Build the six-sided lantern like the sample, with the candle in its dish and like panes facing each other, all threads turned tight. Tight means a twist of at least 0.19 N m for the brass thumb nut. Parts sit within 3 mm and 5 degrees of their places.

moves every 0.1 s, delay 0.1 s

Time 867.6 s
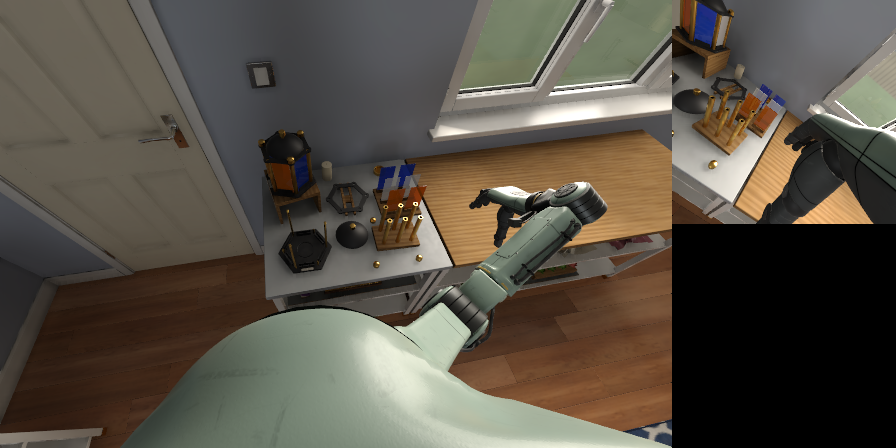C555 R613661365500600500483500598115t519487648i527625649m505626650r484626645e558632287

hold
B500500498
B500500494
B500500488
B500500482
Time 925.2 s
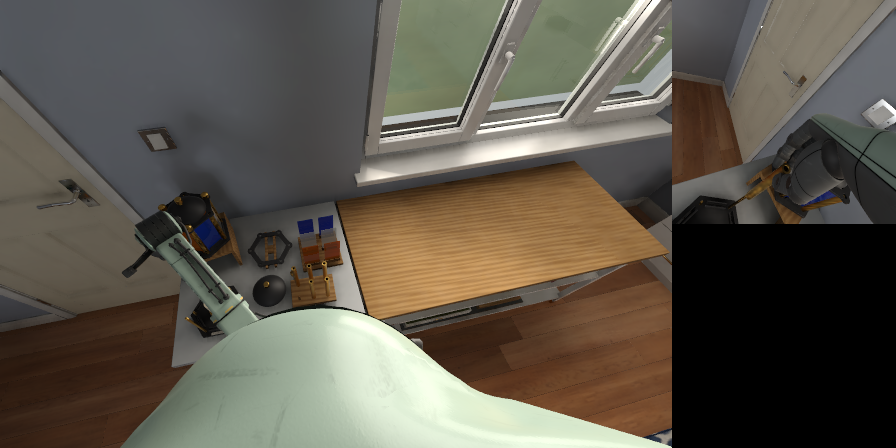C555 R378676347497600501421497561007t519543648i531569650m508569650r487551568e465651276

R501505499501500502500
R501506499
R500505500
R500505500
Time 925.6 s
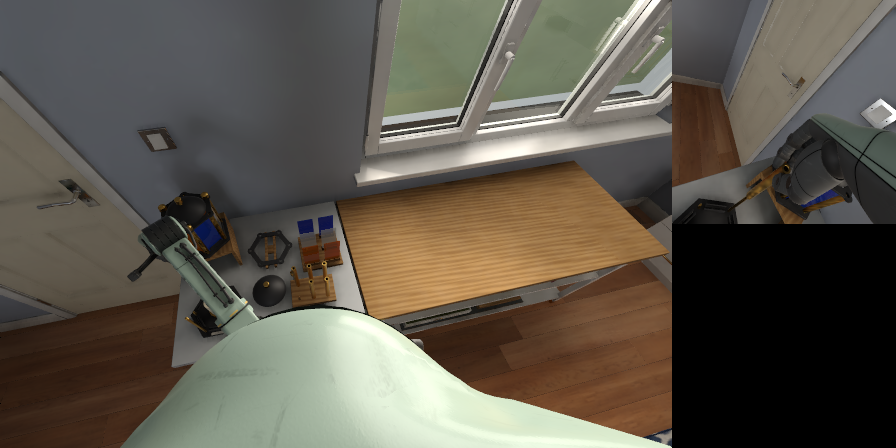C555 R378679346494600502421494561007t519543648i531569650m508569650r487551568e467652274

R500505500
R500505500t502511497i498492497r500501500
R500504500
R501504500
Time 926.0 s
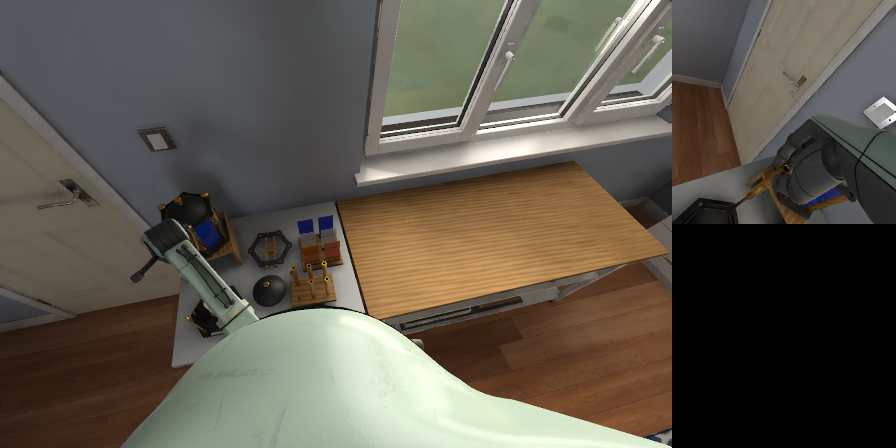C555 R378681347494600502421494561007t519543648i531568650m508569650r487551568e467653274

R501504500
hold
hold
hold
R500505500
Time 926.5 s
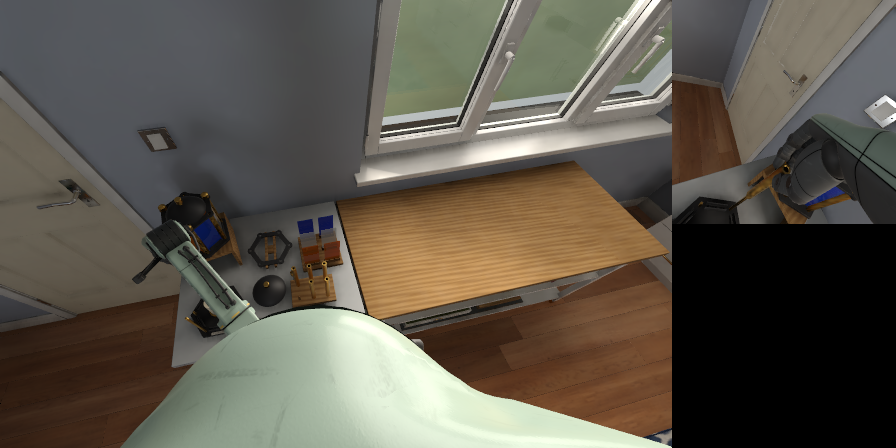C555 R379682347495600502421494561007t519542648i530568650m508569649r487552568e468653274

R500512500
R500523499
R500532499
R500538500
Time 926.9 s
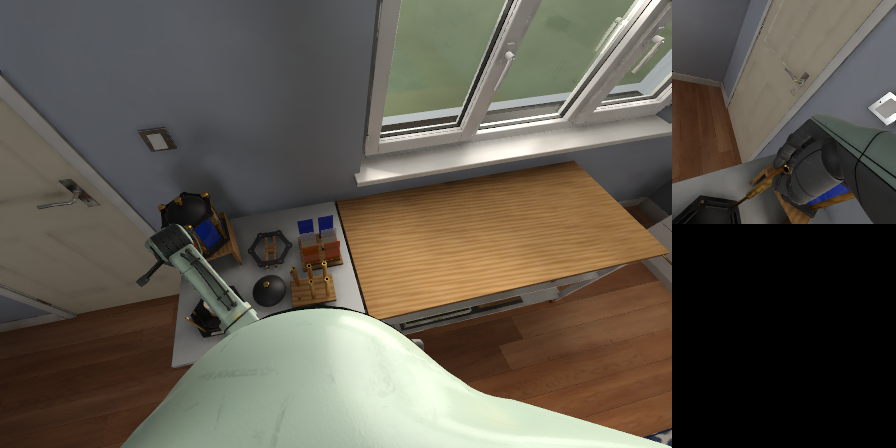C555 R378688347495600502421494561007t519542648i530568650m508569649r487552568e469654273

R500539500
R501540500
R501538500501500501500
R500534500
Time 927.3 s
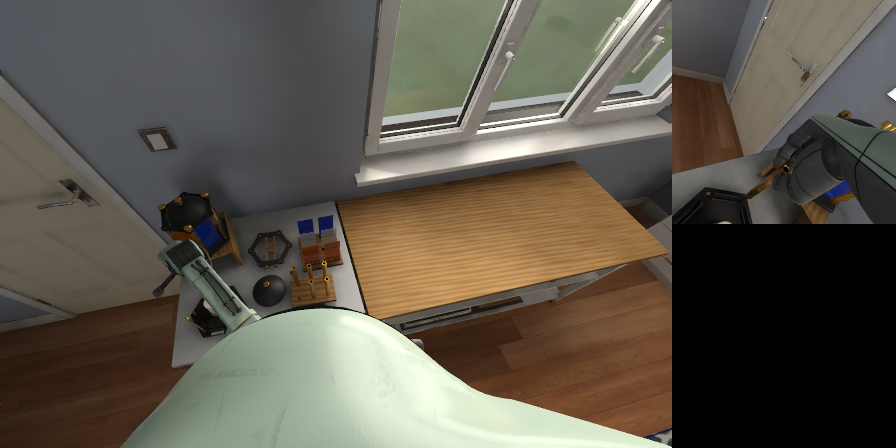C555 R378708347495600502421495561007t519542648i530568650m508569649r487552568e471655271

R500528500
R500519500
R500512500
hold
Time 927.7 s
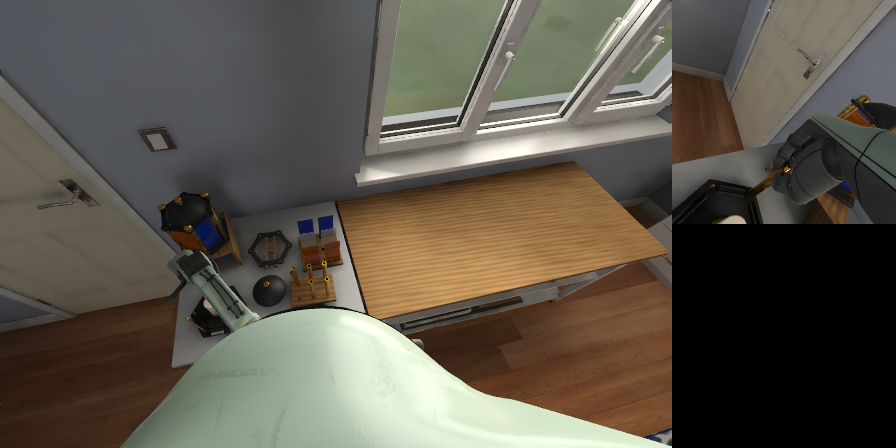C555 R378719347494600503421494561007t519543648i530568650m508569649r487552568e470655271

hold
hold
hold
R500500500t501509497i499494498m500496498
Rt500503499i500498499m500499499
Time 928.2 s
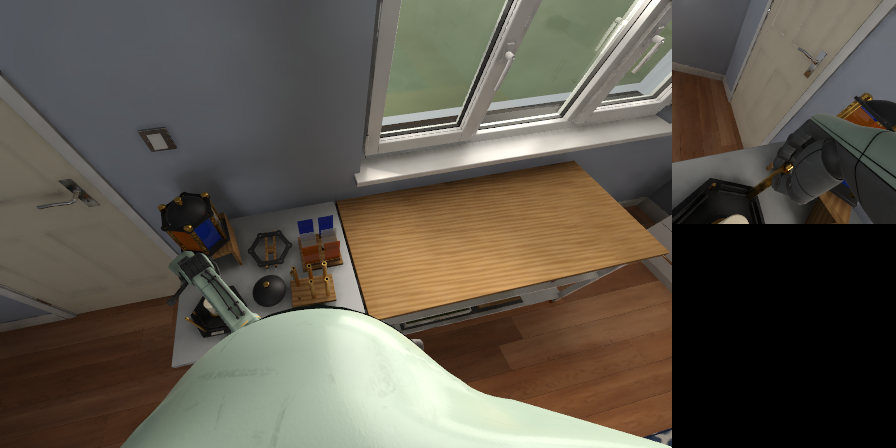C555 R378720347494600503421494561007t519542648i530568650m508569649r487552568e470655271

Rt500499500i500501500m500501500
hold
Rt500499500i499501500m500501500
Rt500499500i500501500m500501500
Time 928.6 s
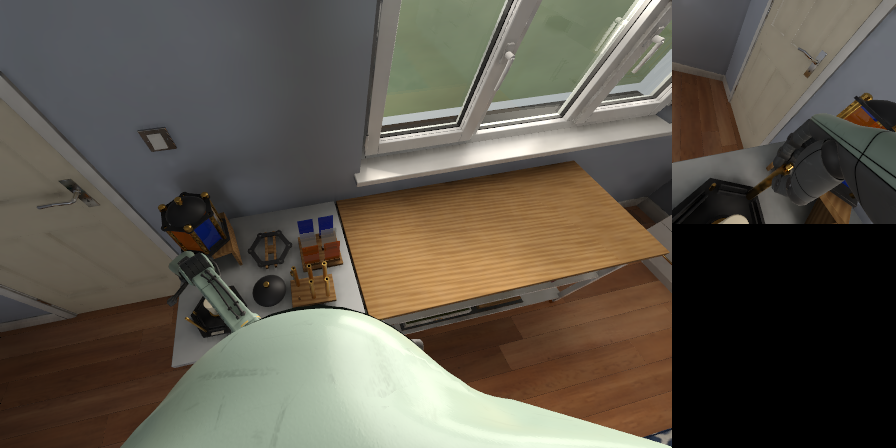C555 R378720347494600503421493561010t519541648i531570650m508570650r487552568e470655271

Rt500497500i500503500m500503500
Rt501493500i500508500m500507500r500499503
Rt501491500i500510500m500510500r500499506
Rt500494500r500499506
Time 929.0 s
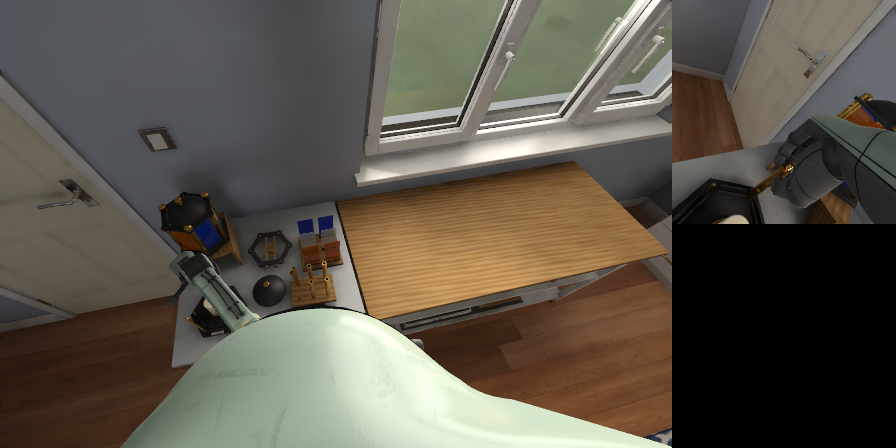C555 R378720347494600503421493561020t519536649i530575650m508575650r487551569e470655271

Rm500504500r500499507
Rr500499506
R500499500r500498505
R500494500
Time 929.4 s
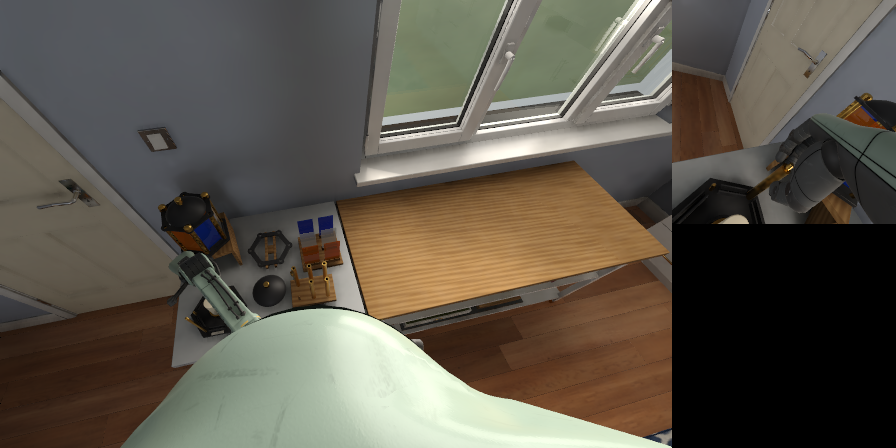C555 R378720347494600503421493561030t519532649i531581650m508581650r487549578e470655271

R501488500
R501479500
R500472500
R503472500
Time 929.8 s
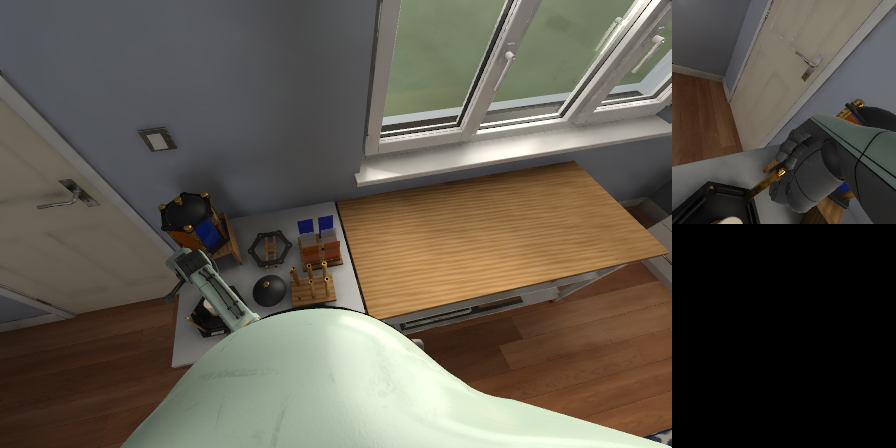C555 R379713347494600503421493561030t519532649i531581650m508581650r487548579e471655271

R509478500499500499500
R520488499
R531496499
R543499499
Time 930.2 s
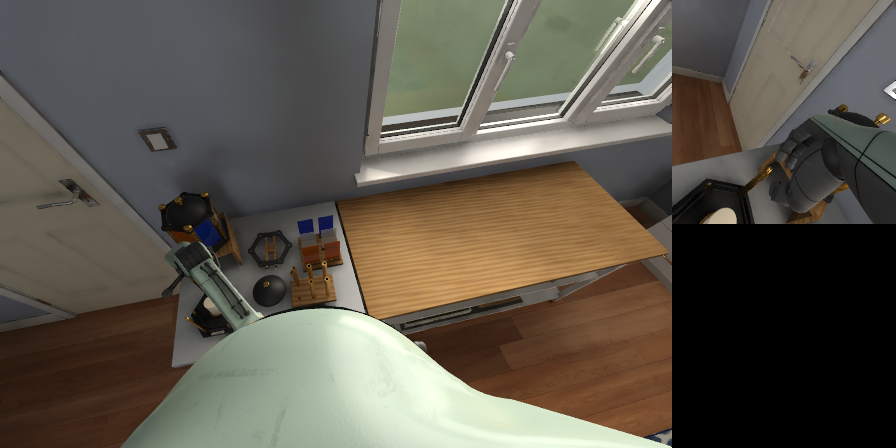C555 R385705346495600502421494561030t519532649i531581650m508581650r487548579e474656269

R550499499499500499500
R554500498
R554501498
R554501499500500498500
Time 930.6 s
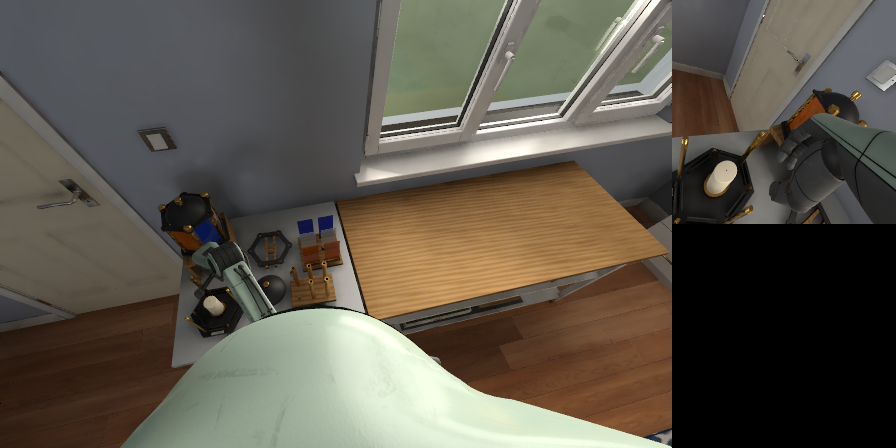C555 R407704345495600502421495561030t519532649i531581650m508581650r487548579e485660262

R554500499
R554500499499500498500
R554500499
R554500499
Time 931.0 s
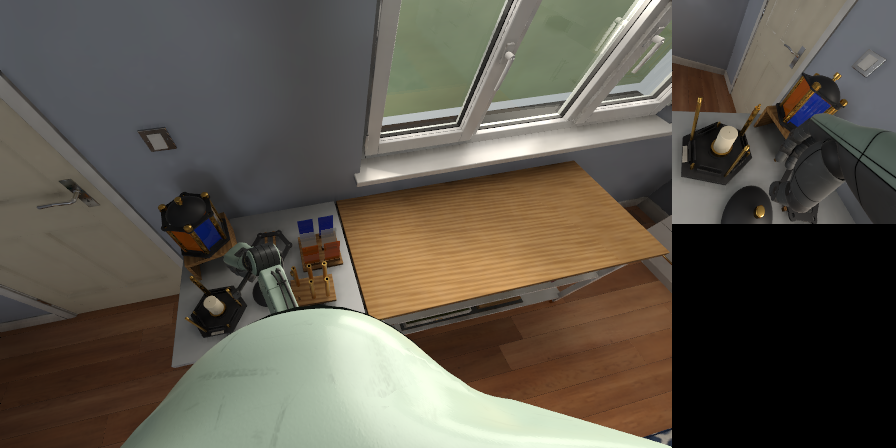C555 R434704345496600502421496561030t519532649i531581650m508581650r487548579e496662251

R554501499499500498500
R554501499
R554500499499500498500
R554500499
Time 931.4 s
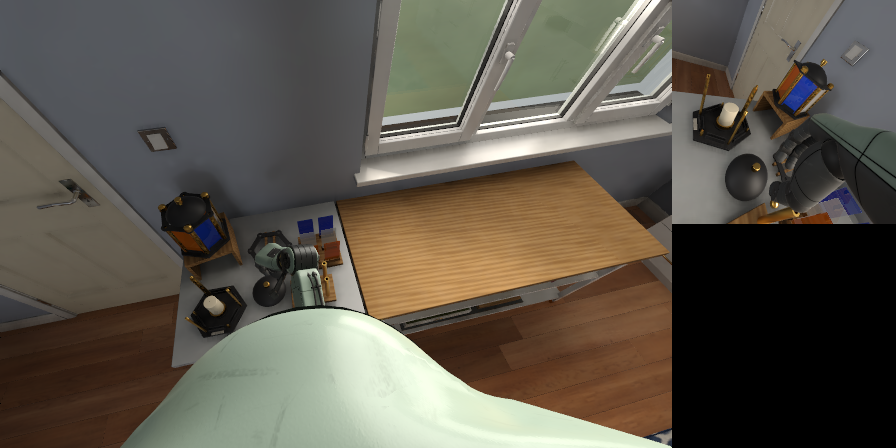C555 R454704344497600501421497561030t519532649i531581650m508581650r487548579e499663246

R552500500499500498500
R546501499
R537503499
R524510500500500498500
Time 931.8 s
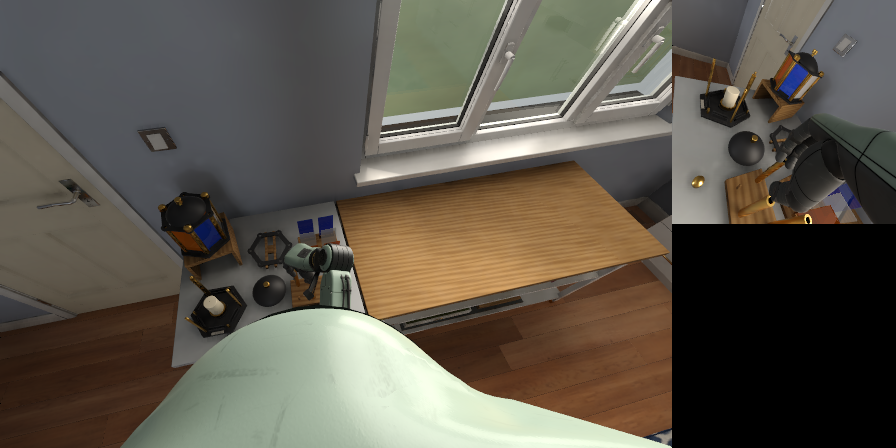C555 R476704343498600501421498561030t519532649i531581650m508581650r487548579e499663244

R513515501
R505513500
R501509500
hold
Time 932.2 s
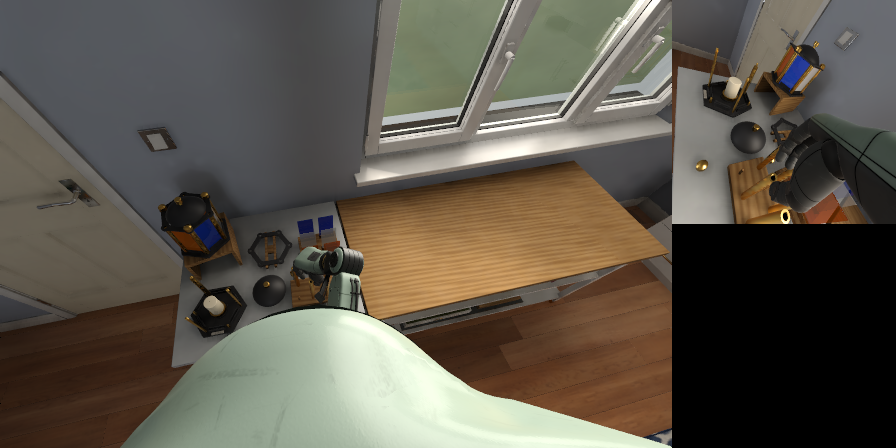C555 R481709343499600501421499561030t519532649i531581650m508581650r487548579e499663243

hold
hold
R500505500
R500511500
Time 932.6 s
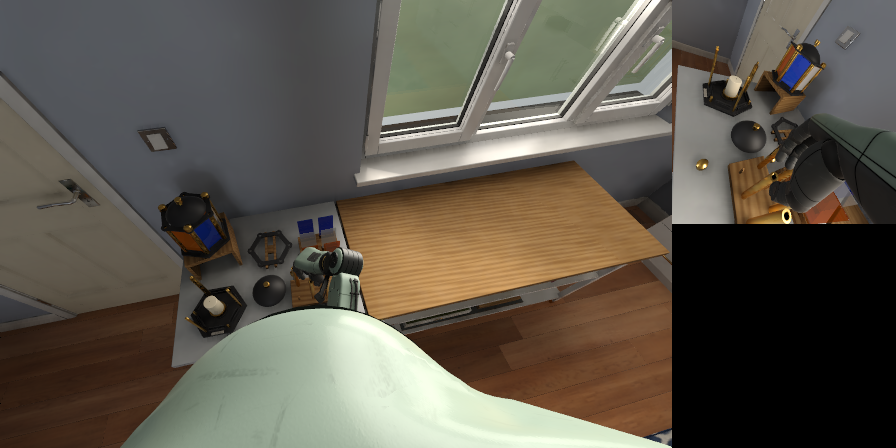C555 R481710343500600501421499561030t519532649i531581650m508581650r487548579e499663243

R500516500
R500518500
R500515500
R500510500
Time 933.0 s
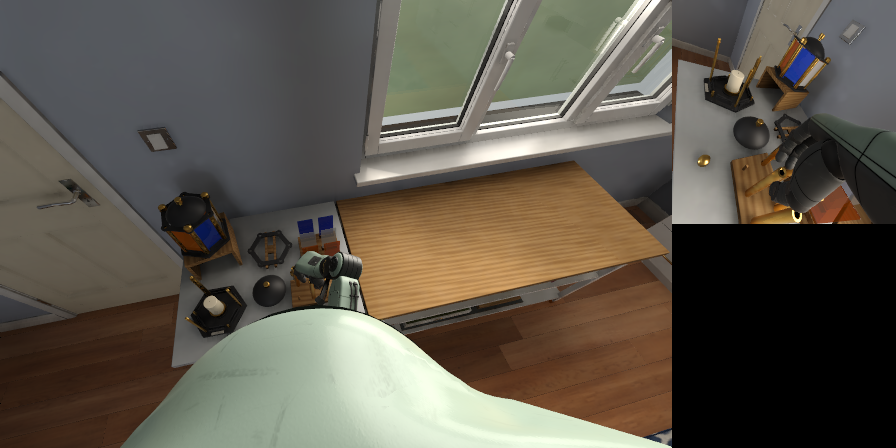C555 R481717343500600500421500561030t519532649i531581650m508581650r487548579e499663243

hold
hold
R500500500
Rt500503500i500496500m500497500
Rt500505500i500494500m500495500
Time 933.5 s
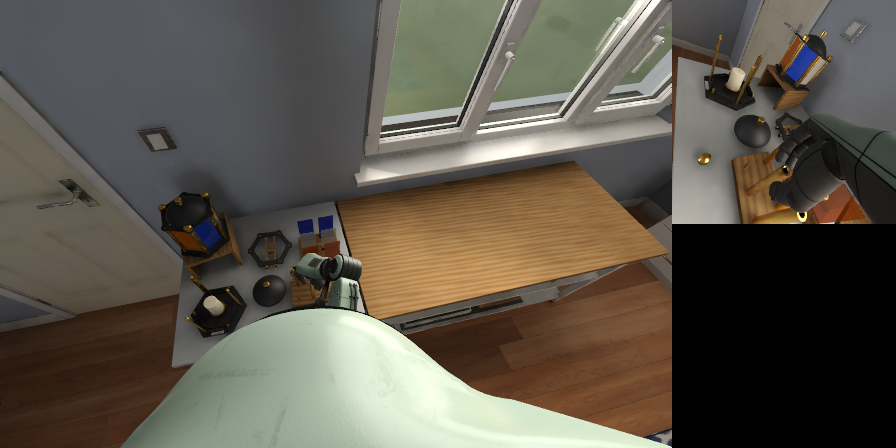C555 R481719343500600501421499561030t519532649i531581650m508581650r487548579e499663243

Ri500494500
Rt500504500i500494500m500495500
Rt500503500i500494500m500495500
Rt500504500i500494500m500495500
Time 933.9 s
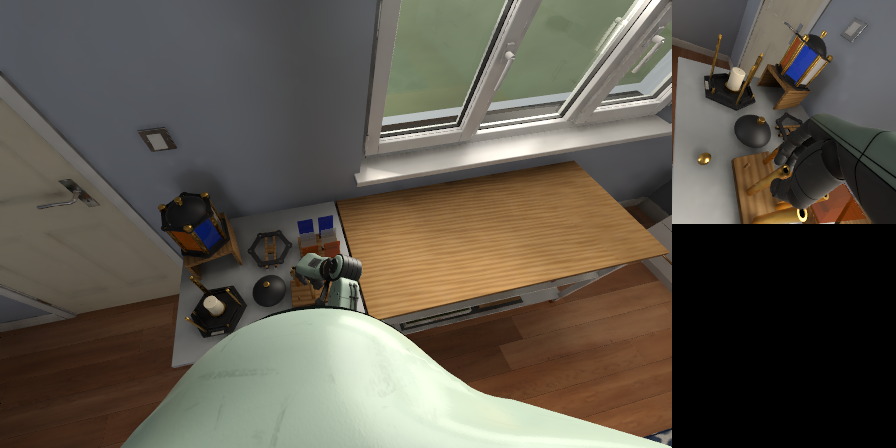C555 R481719343500600501421499561019t519537649i531574650m508576650r487548579e499663243

Rt500504500i500494499m500495500
Rt500504500i500494499m500495500
Rt500499500i500499500m500495500
Rm500495500
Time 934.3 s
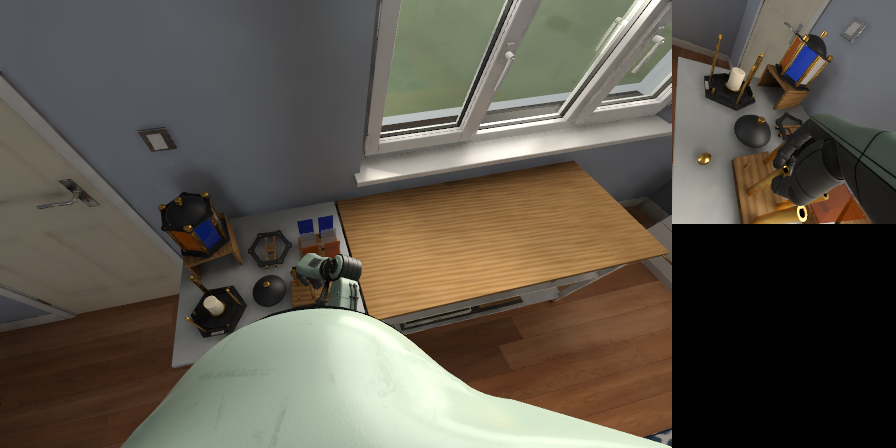C555 R481719343500600501421499561009t519540649i531568650m508569650r487548579e499663243

Rt501505499i499498499m500499499
Rt501512497i499495498m500499498r500501498
Rt501513497m500499498r500500496
Ri499494498m500497498
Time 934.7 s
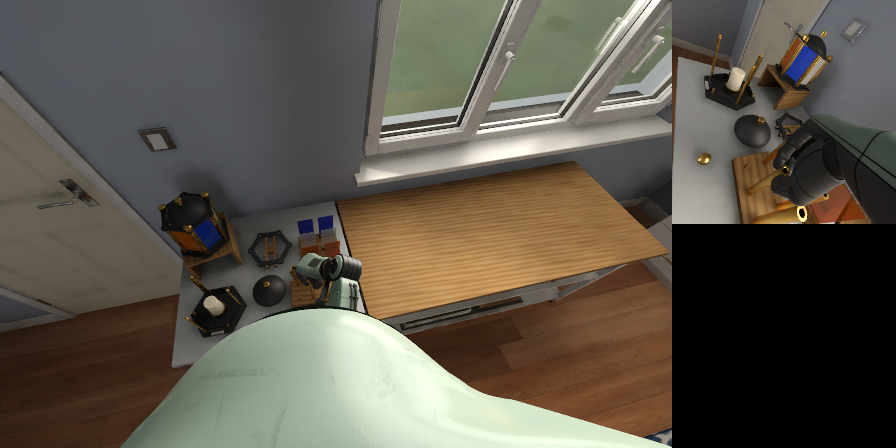C555 R481719343500600501421499561008t519541649i531568650m508568649r487549578e499663243

R500497500m500496498r500500497
R500492500m500495498r500500497
R498485500r500500497
R496478499r500501497
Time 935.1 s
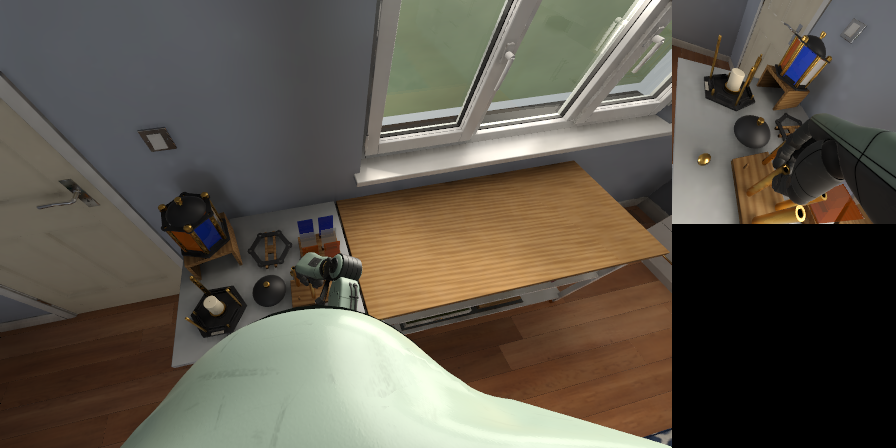C555 R481717343500600501421499561007t519542648i531568650m508568649r487549574e499663243

R489476498t502511497i499493498r500501497
R478478497t502512497r500501497
R467478497t502514496i498492497m499494498r500501497
R461476496t502513496r500501497
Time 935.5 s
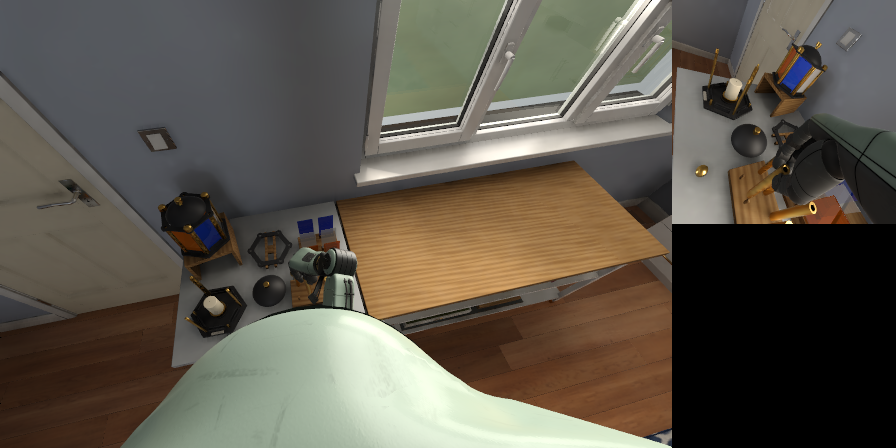C555 R475708342500600501421499561007t519542649i531568650m508568649r487550571e499663242

R458474495r500501498
R456474495
R456474495
R457474495
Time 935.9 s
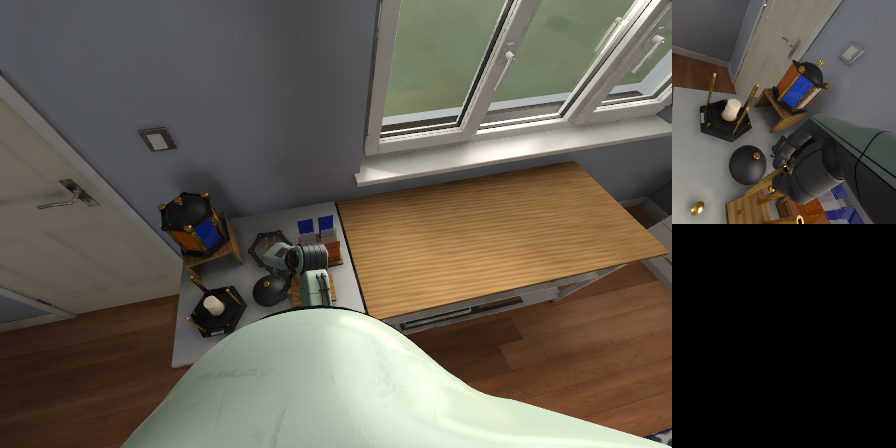C555 R457697340501600501421500561006t519542649i531568650m507567650r487551568e499663244

R457474495
R457474495
R457475495
R457475495
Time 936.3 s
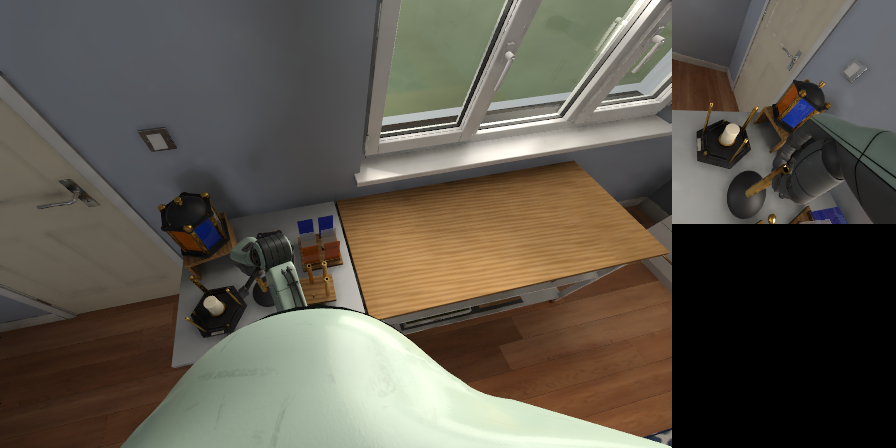C555 R438685338500600501421500561006t519542649i531568650m507567650r487551568e496662251

R458475495
R461476496
R467482496
R476489497
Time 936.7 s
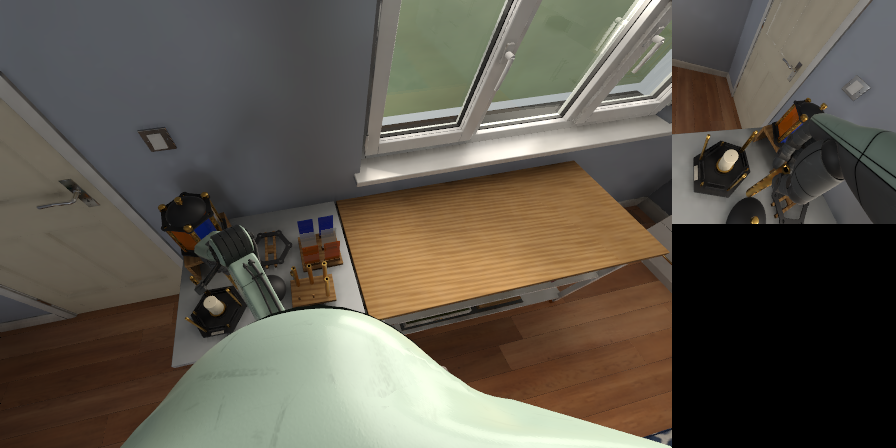C555 R419675336500600501421500561006t519542649i531568650m507567650r487551568e488661260

R485496498
R493502499
R498506500
R499508500
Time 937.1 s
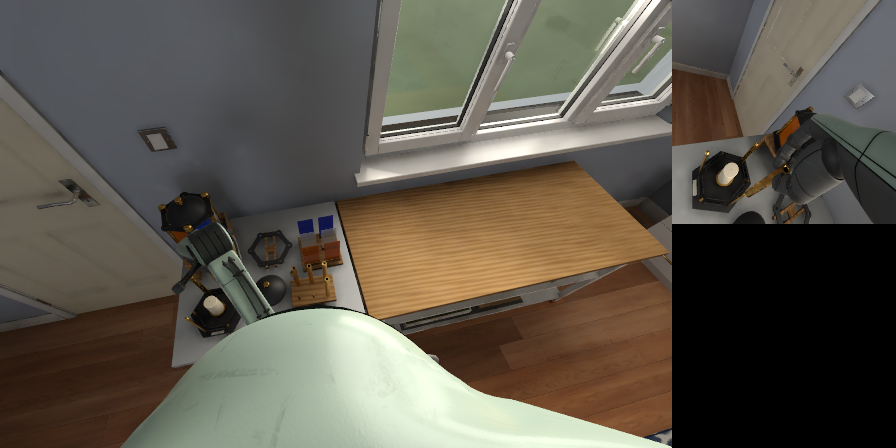C555 R412672335500600501421500561006t519542649i531568650m507567650r487551568e484660263

R500506500
R500503500
R500502500
hold
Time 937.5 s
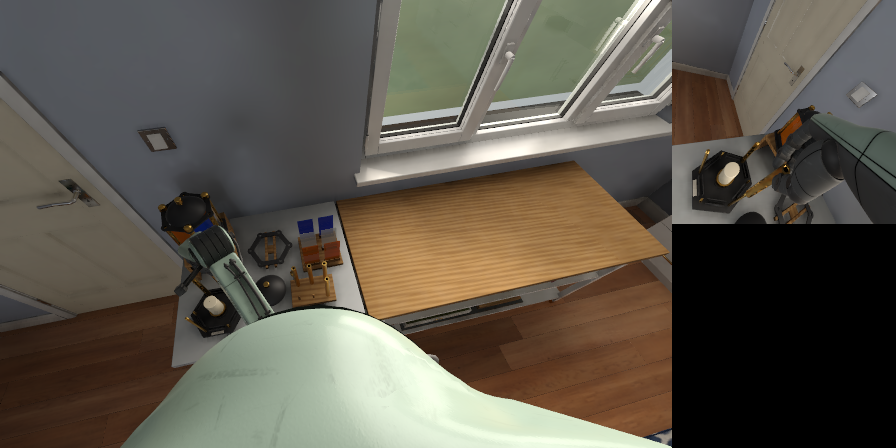C555 R411675335500600501421499561006t519542649i531568650m507567650r487551568e485660262

hold
hold
R501501499
R501502499500500501500
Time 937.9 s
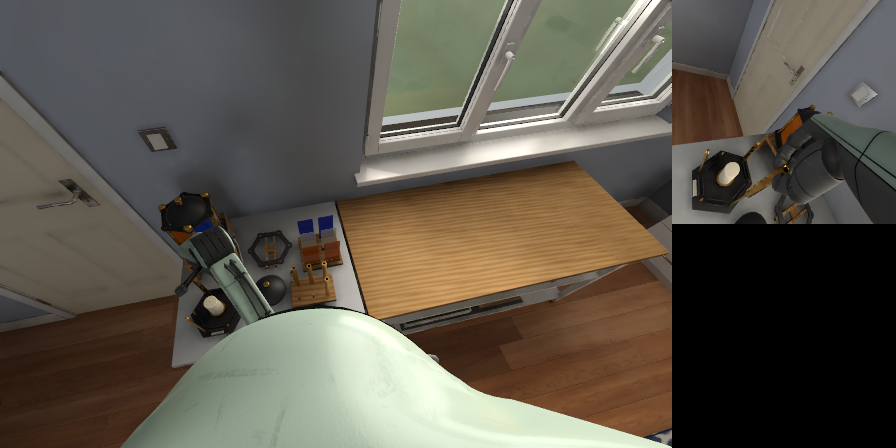C555 R411676335500600501421499561006t519542649i531568650m507567650r487551568e485660262

R501503499501500502500
R501504499
R501505498501500501500
R500505499
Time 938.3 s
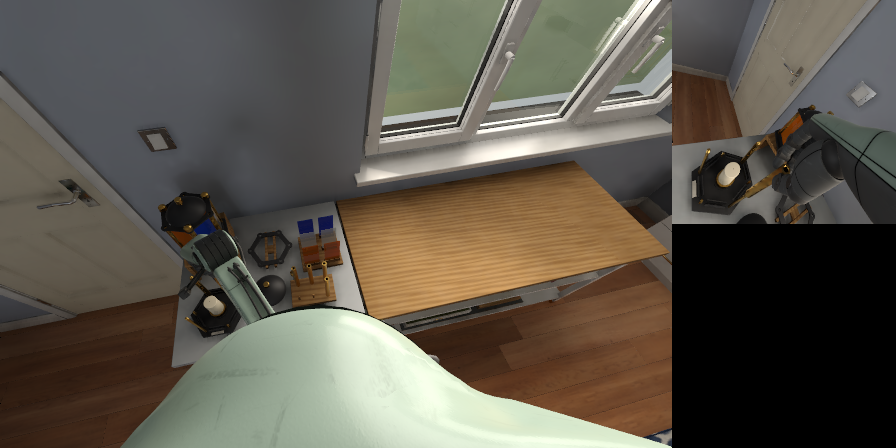C555 R412677335498600502421497561006t519542649i531568650m507567650r487551568e487661260

R500505500
R500506500
R500506500
R500505500
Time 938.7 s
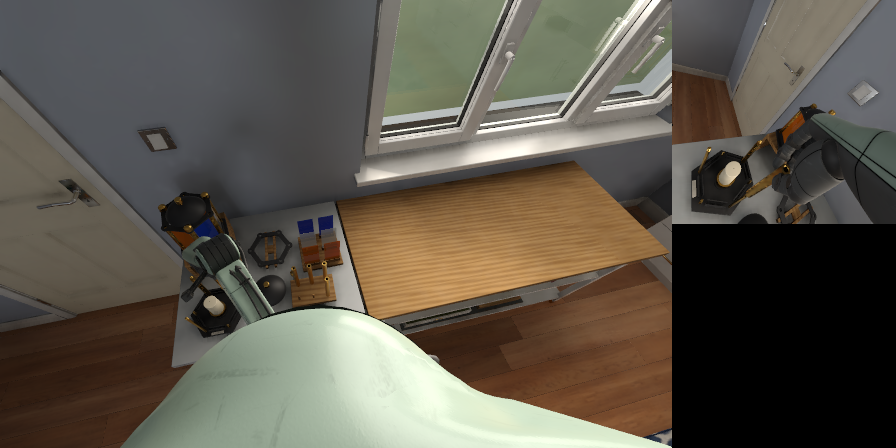C555 R412680335498600502421497561006t519542649i531568650m507567650r487551568e488661258

R500504500
R500504500
R500503500
hold
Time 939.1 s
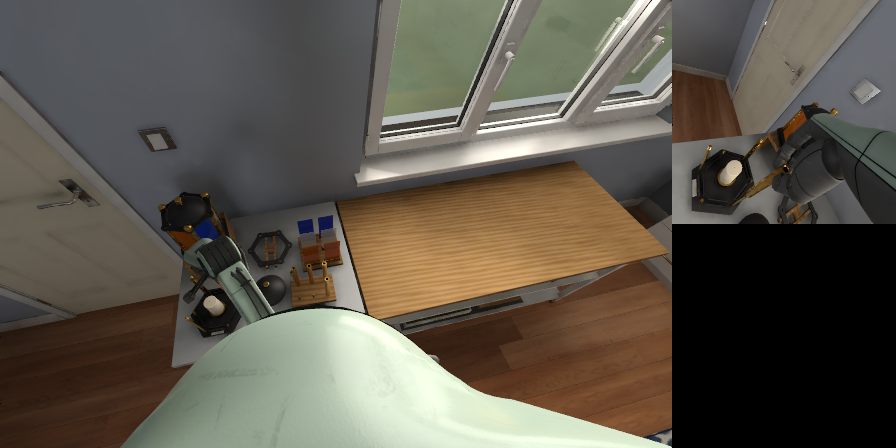C555 R412682335498600502421497561006t519542649i531568650m507567650r487551568e488661257

hold
hold
R500505500t501513496r500501500
R500513500
R501523499
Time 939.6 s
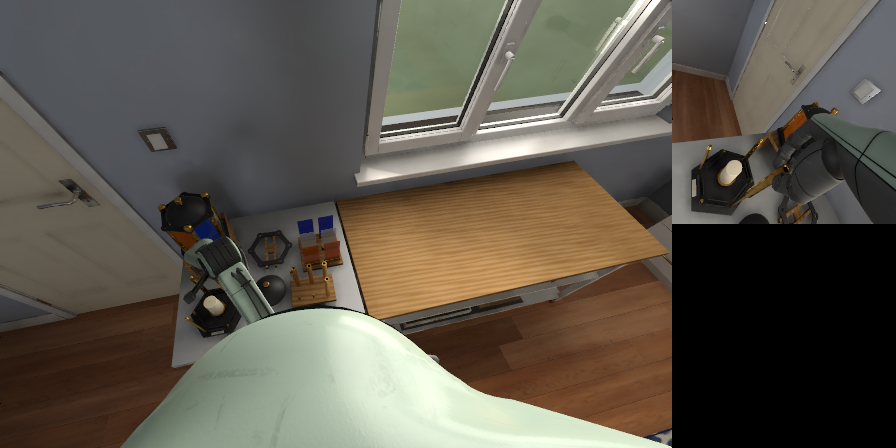C555 R412683335498600502421497561006t519542649i531568650m507567650r487551568e489661257

R501532500
R500538500
R500539500
R500539499
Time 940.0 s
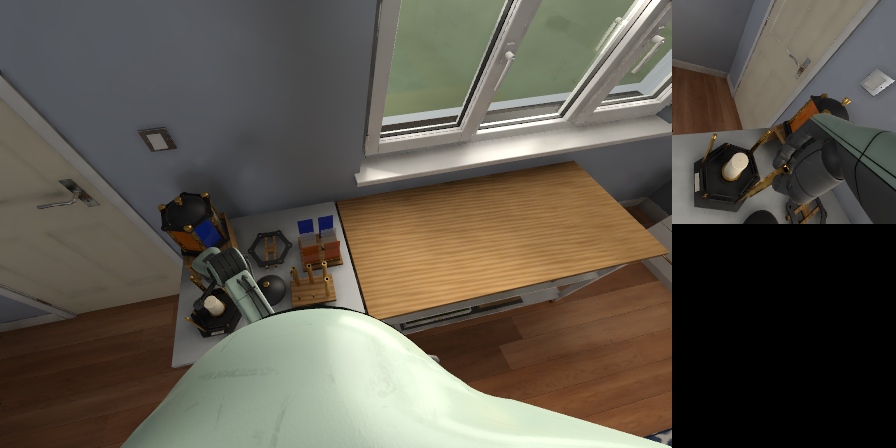C555 R412699335498600502421497561006t519542648i531568650m507567650r487552568e492662253

R501539499
R500535500
R500529500
R500520499
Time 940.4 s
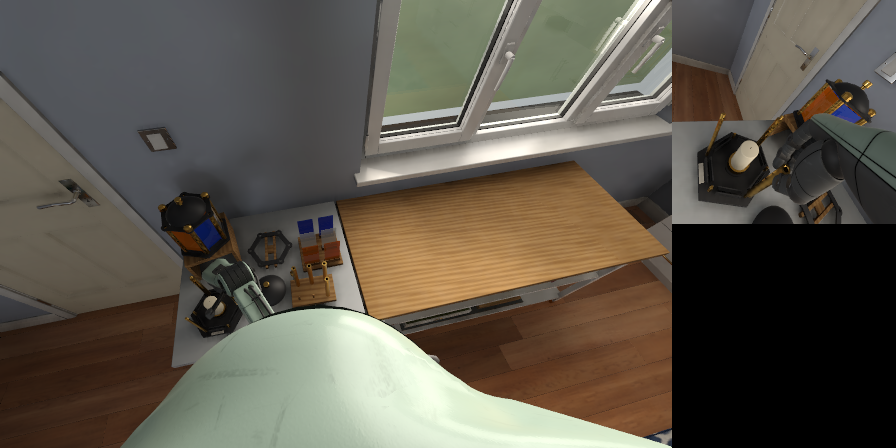C555 R412713335498600502421497561006t519542648i531568650m507567650r487552568e493662252

R501512499
R500506499
hold
R500499500
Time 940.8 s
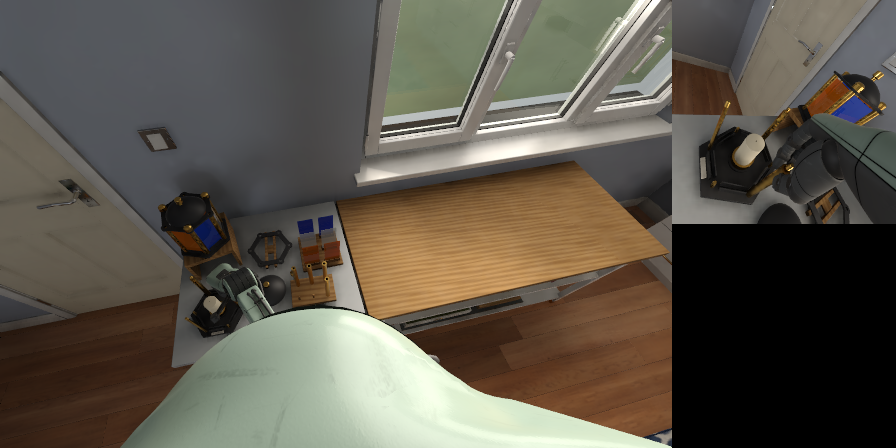C555 R412720335498600502421497561006t518542648i531567650m507568650r487552568e493662251

hold
R500500500t501510497i499494498m500496498
Rt500503499i500498499m500499499
Rt500499500i500501500m500501500
hold
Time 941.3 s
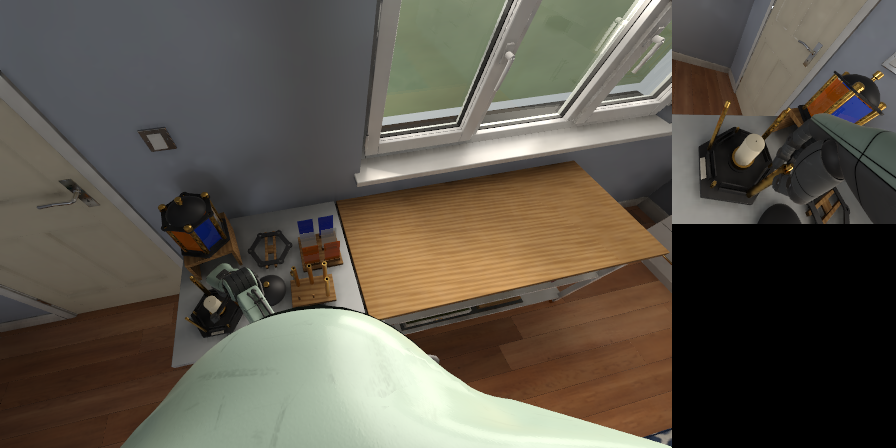C555 R412720335498600502421497561007t518542648i531568650m507568650r487552568e493662252

Rt500499500i499501500m500501500
Ri500501500m500501500
Rt500497500i500503500m500503500
Rt501493500i500508500m500508500r500499503
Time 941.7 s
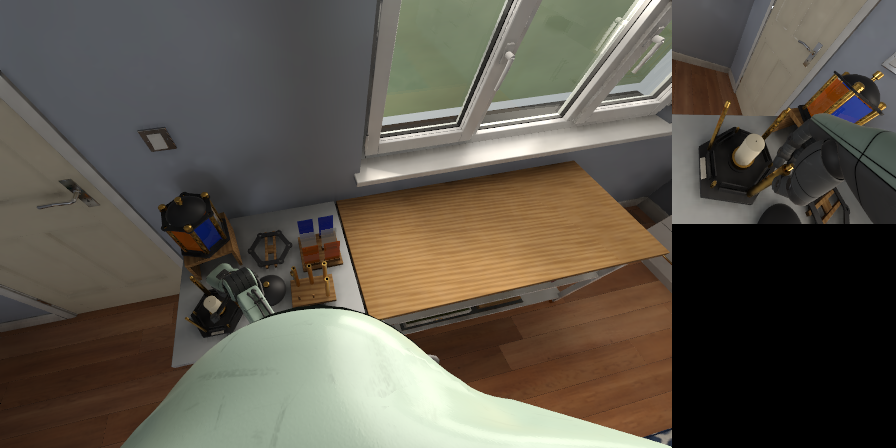C555 R412720335498600502421497561010t518540649i531570650m507570650r487552568e493662251

Rt501491500i500511500m500512500r500499506
Rm501509500r500499506
Rt501497500i500504500m501504500r500499507
Rr500499505
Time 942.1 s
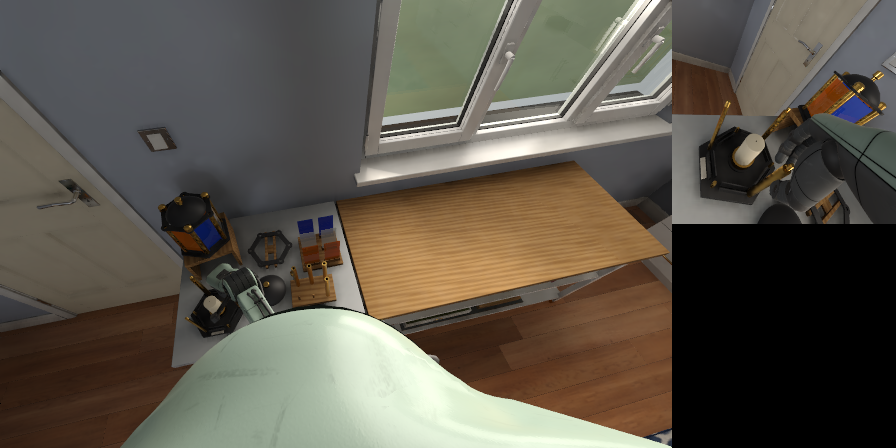C555 R412720335498600502421497561029t519532649i531580650m508580650r487551573e493662251

R500499500r500498505
R500494500
R500488500
R500481500
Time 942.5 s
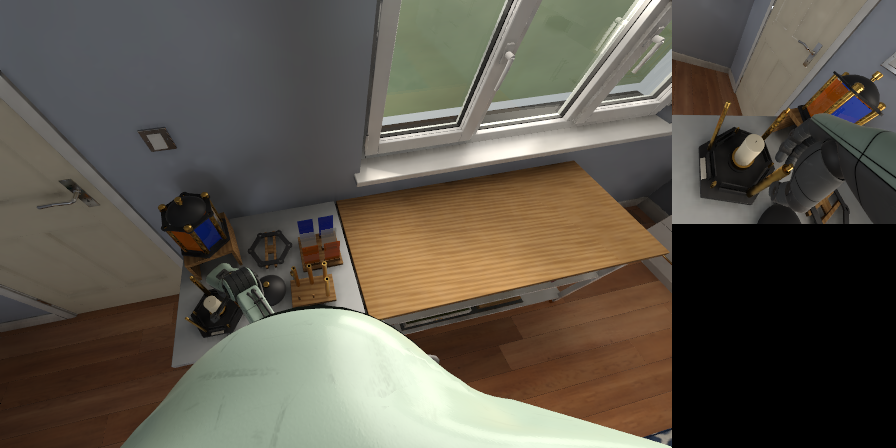C555 R412719335497600502421497561030t520531649i531581650m508581650r487548579e493662251

R501474500
R503473500
R506478501
R515486502
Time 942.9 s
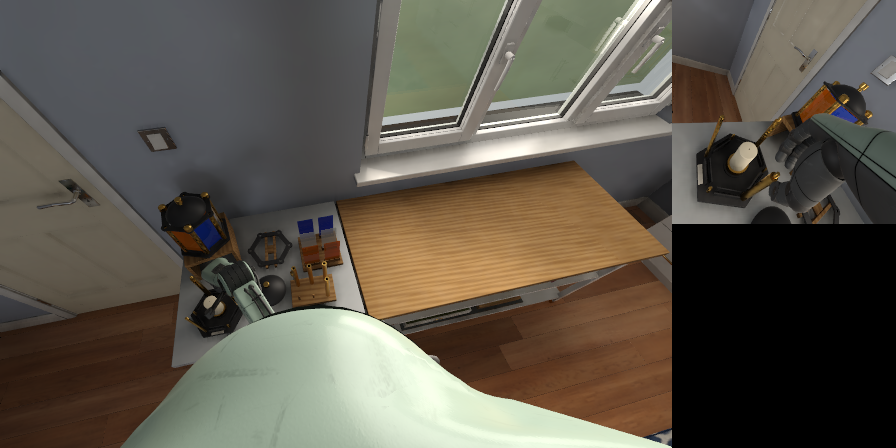C555 R413707335497600502421496561030t520531649i531581650m508581650r487548579e493662252

R526494504
R537498505
R546499506
R550500506499500499500
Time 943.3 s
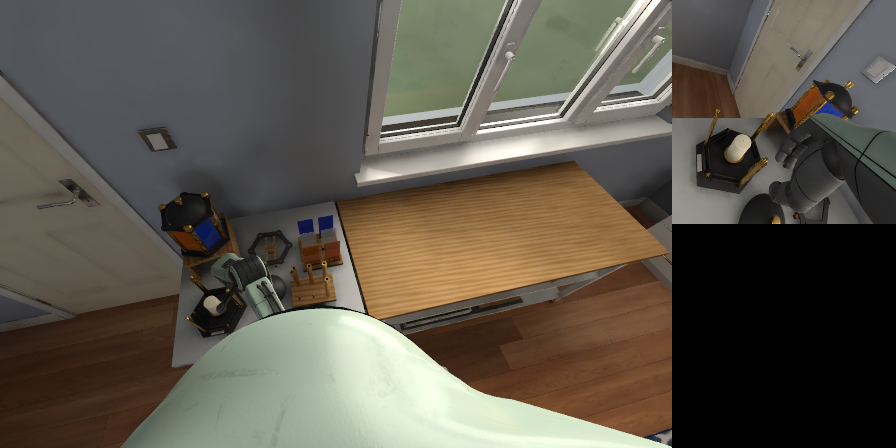C555 R426705337497600502421496561030t520531649i531581650m508581650r487548579e498663247

R550500507
R550499507
R551500507
R551500507
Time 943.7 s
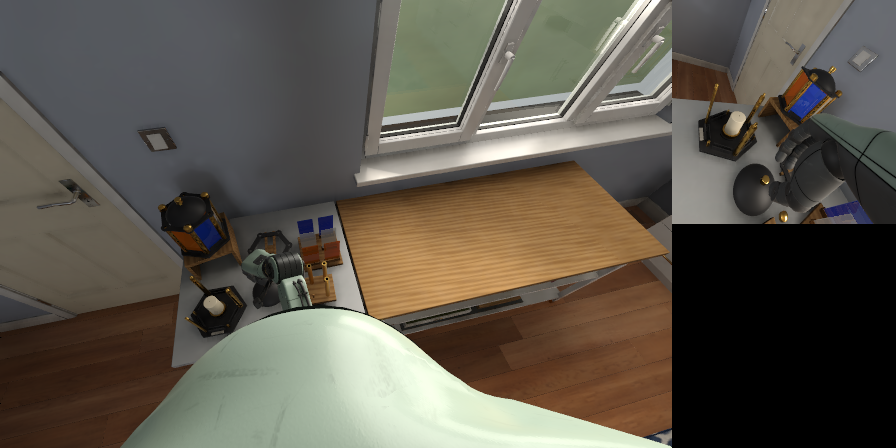C555 R445704339497600501421497561030t520531649i531581650m508581650r487548579e499663243

R551500507499500498500
R551500508
R551500508
R550499508
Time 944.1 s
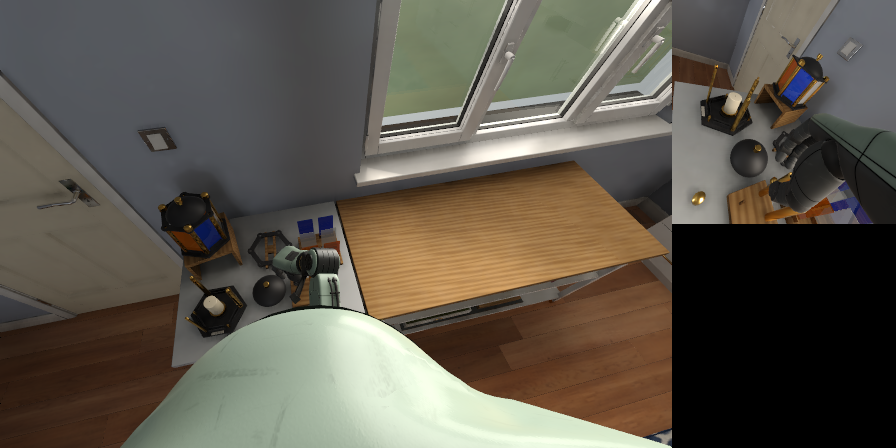C555 R468704342498600501421498561030t520531649i531581650m508581650r487548579e499663242

R548500507
R541501506499500498500
R532503505
R520509503
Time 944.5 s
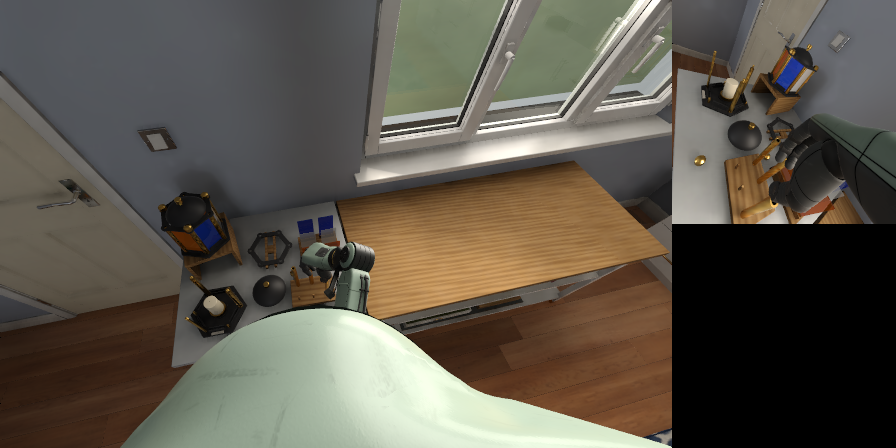C555 R490704345498600501421498561030t520531649i531581650m508581650r487548579e500663248

R510514502
R503512501
R501507501
R500503500
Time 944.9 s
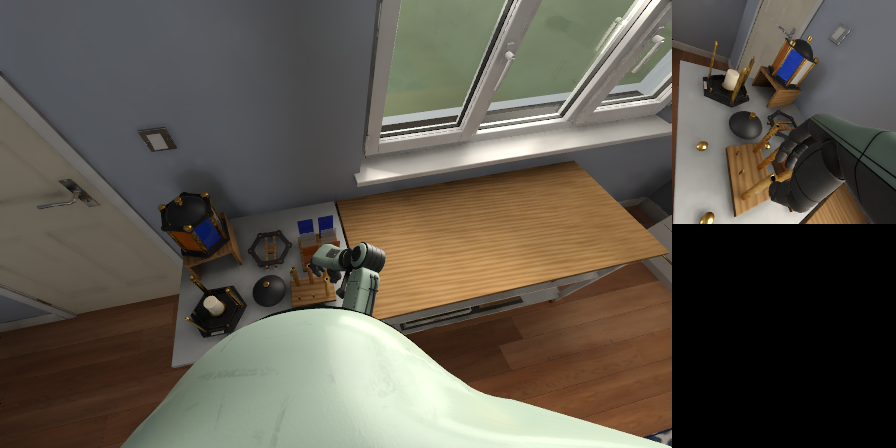C555 R494709345499600500420499561030t520531649i531581650m508581650r487548579e500663248

hold
hold
hold
R500505500
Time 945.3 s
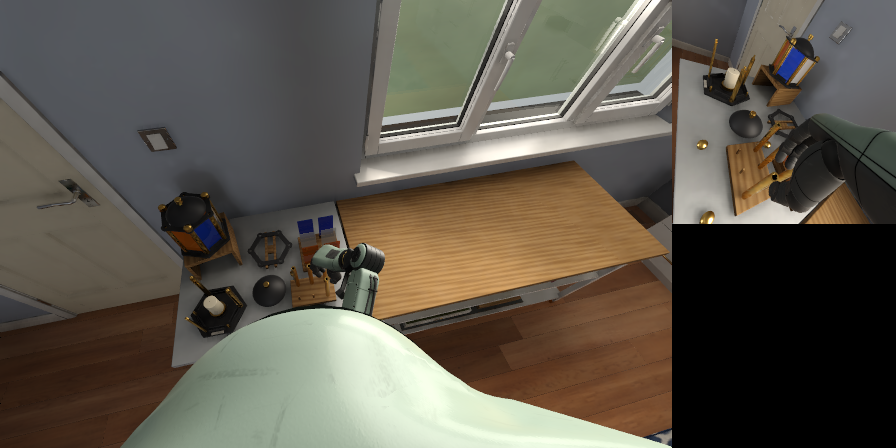C555 R494709345499600500421499561030t520531649i531581650m508581650r487548579e500663248

R500511500
R500516500
R500518500
R500515500
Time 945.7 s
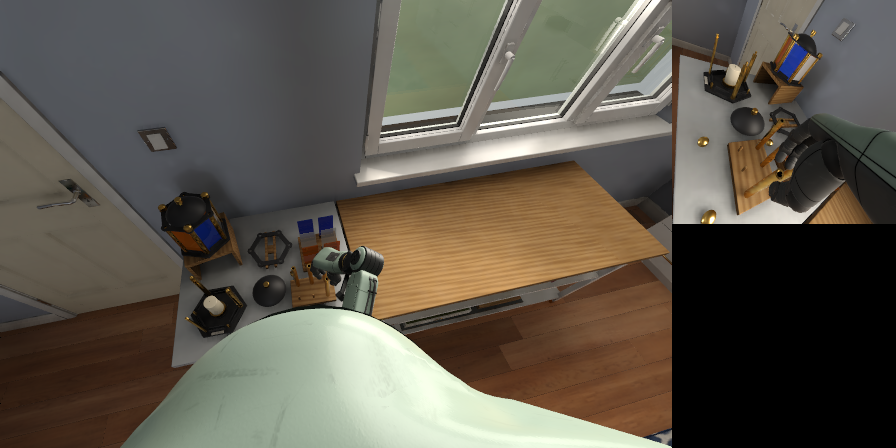C555 R494716345499600500421500561030t520531649i531581650m508581650r487548579e500663248

R500509500
R500504500
hold
hold
